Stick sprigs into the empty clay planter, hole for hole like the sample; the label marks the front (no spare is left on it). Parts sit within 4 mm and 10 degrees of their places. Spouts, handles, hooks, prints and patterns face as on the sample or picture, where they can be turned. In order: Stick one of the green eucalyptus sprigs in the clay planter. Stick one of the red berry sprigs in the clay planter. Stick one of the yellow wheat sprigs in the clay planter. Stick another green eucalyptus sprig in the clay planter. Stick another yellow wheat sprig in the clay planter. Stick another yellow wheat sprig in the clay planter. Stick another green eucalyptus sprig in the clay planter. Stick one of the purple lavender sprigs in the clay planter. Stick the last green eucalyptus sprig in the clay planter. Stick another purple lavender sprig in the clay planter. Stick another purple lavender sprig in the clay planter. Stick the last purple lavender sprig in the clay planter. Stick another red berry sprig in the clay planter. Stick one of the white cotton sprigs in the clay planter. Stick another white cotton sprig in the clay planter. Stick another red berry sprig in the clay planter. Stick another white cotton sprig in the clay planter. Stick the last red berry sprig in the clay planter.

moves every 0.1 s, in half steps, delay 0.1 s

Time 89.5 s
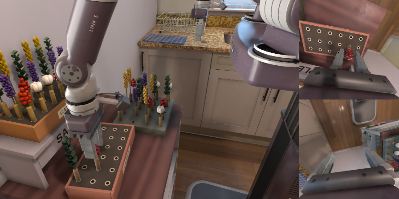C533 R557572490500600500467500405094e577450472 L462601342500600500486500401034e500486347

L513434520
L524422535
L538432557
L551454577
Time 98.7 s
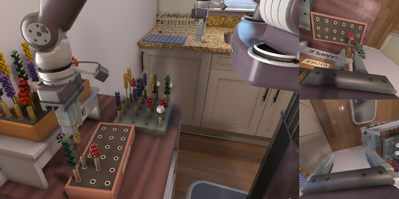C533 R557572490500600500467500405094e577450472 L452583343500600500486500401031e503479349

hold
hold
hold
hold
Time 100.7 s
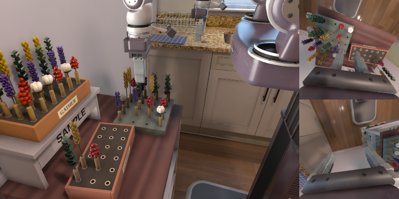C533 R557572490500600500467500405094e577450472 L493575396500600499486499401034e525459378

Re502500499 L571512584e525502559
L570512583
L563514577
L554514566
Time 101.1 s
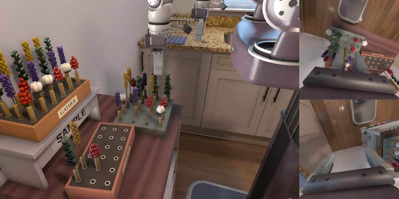C533 R557572491500600500467500405094e577450472 L508578414500600499486499401034e532459391

L539512547
L524510528
L513510511
L505510502
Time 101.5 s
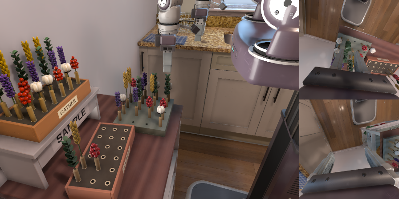C533 R557572491500600499467500405094e577450472 L515581423500600499486499401034e536462398

L501506497
L501502497
hold
L502500499
hold
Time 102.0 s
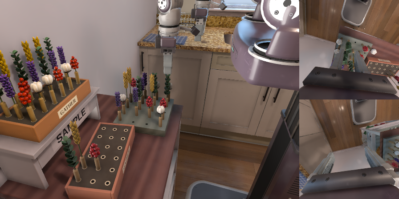C533 R557572491500600499467500405094e577450472 L515583424500600500486500401034e535463399

hold
hold
hold
L503498496
L502498495
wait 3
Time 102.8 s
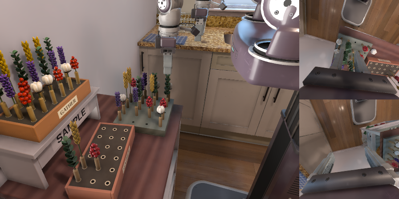C533 R557572491500600499467500405094e577450472 L515582423500600500486500401034e535463399

L504516498
L504532500
L503536501
L502530499
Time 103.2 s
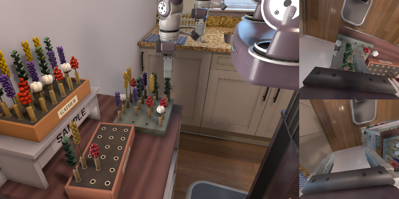C533 R557572491500600499467500405094e577450472 L515587424501600500486500401034e534466401

L501520497501500502500
L501508497
hold
hold
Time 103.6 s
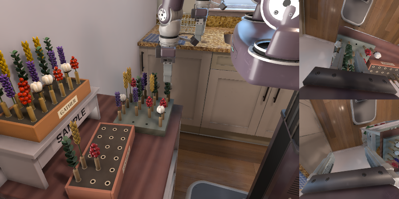C533 R557572491500600499467500405094e577450472 L515591424500600500486500401034e532469403

L501498497500500500479
hold
hold
hold
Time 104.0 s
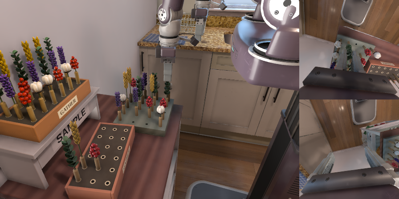C533 R557572491500600499467500405094e577450472 L515591424500600500486500401017e532469403

hold
hold
L504488498
L503474496
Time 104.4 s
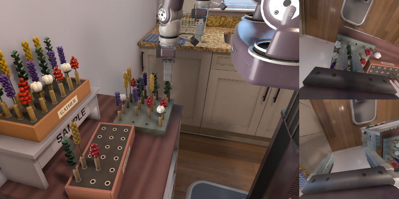C533 R557572491500600499467500405094e577450472 L515591424500600500486500401014e532469403

L501456497
L501438497
L496418493
L489406483
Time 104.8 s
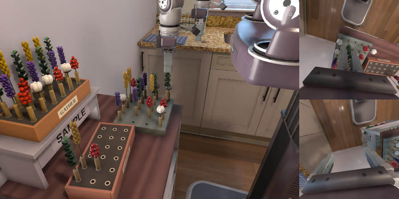C533 R557572491500600499467500405094e577450472 L515580424500600500486500401014e536463399

L474408464
L458418448
L442442431
L432468421
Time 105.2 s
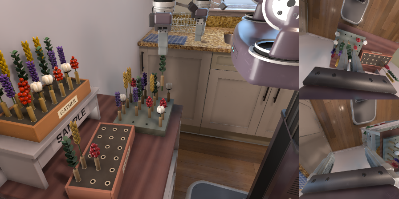C533 R557572491500600499467499405094e577451472 L508561415500600501486501401014e541451387

L429490416
L426502415
L426514415
L428520414
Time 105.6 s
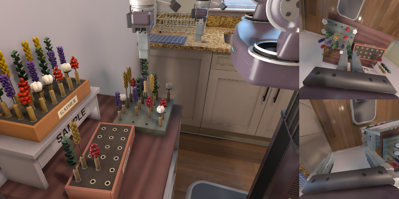C533 R557572490500600499467500405094e577450472 L492560398500600500486500401014e535450377

L430526413
L429528416
L429530416
L429532416
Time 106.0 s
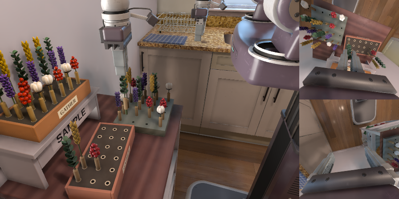C533 R557572490500600499467500405094e577450472 L476565380501600500486500401014e523456370

L429532416
L430532417501500502500
L438532424
L447530436
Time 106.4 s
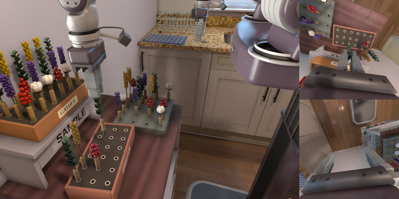C533 R557572490500600499467500405094e577450472 L461572362501600501486501401014e512465361

L461524453
L478518471
L491512487
L500510496
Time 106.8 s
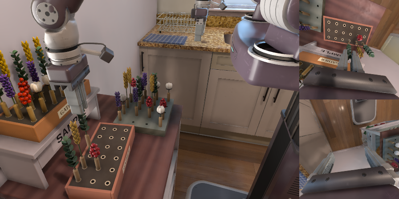C533 R557572490500600500467500405094e577450472 L453577353500600501486501401014e506473355

L502506499
hold
L503500501
hold
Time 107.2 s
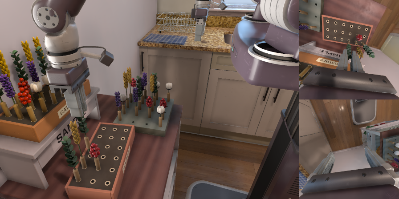C533 R557572490500600500467500405094e577450472 L453579353500600500486500401014e505475355

hold
L502498499
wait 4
L503498501
L504498503
hold
hold
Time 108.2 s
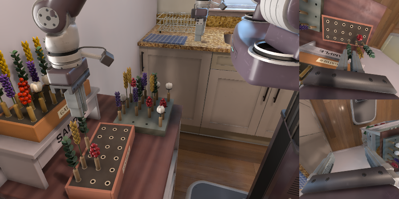C533 R557572490500600500467500405094e577450472 L453579353500600500486500401014e505475355

hold
L501500497
L502502495
L503508496
L502516499
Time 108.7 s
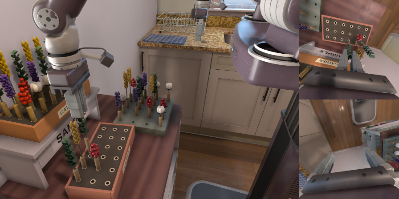C533 R557572490500600500467500405094e577450472 L453580353500600500486500401014e504475355

L503522501
L503522501
L502520499
L502516499
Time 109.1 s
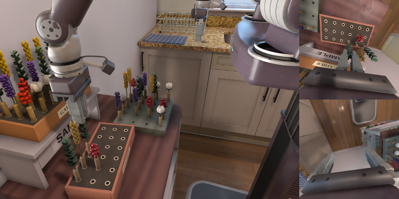C533 R557572490500600500467500405094e577450472 L453584353500600500486500401014e503478355

L502510499
L503504501
hold
hold
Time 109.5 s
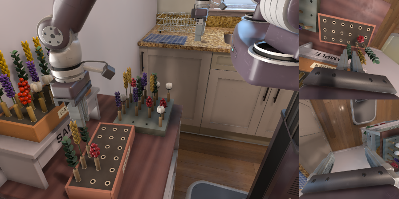C533 R557572490500600500467500405094e577450472 L453587353500600500486500401014e502480354

hold
L502498499500500500514
hold
hold
hold
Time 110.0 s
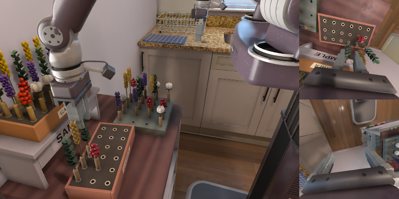C533 R557572490500600500467500405094e577450472 L453587353500600500486500401028e502480354

hold
hold
hold
hold
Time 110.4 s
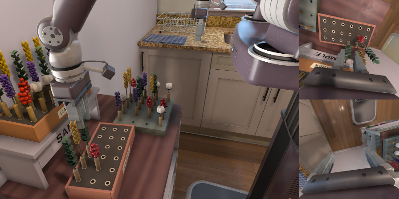C533 R557572490500600500467500405094e577450472 L453587353500600500486500401028e502480354

hold
L504478503
L508456507500500500503
L522446527
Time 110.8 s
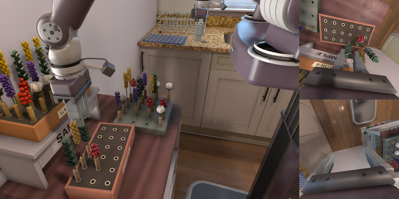C533 R557572490500600500467500405094e577450472 L453584353500600500486500401030e503479355

L538448550
L554466571
L564486584
L566498587
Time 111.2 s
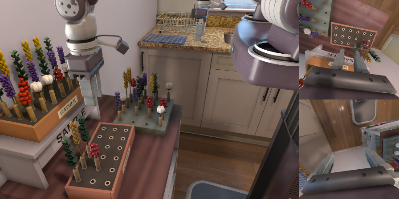C533 R557572490500600500467500405094e577450472 L462575365499600500486500401031e510468360

L566500587500500500500
L567500586
L567500586
L568500588
